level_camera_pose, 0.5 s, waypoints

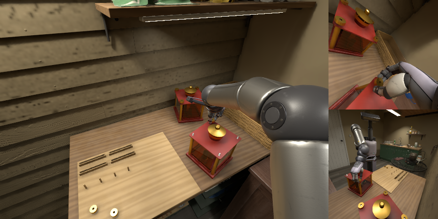R 213 438 492, 0 100 -1, 66 0 75, 19, tips 13 23 105, 20 55 106, 5 53 106, -8 35 48. Base. Camera 593, 0 61 79, 100 0 0
R553609373500600499566500575019t500500500i500500500m500500500r500500500 B500500500

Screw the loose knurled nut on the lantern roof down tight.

R553610373500600499480502598032t500495500i500507500m500508500r500499506
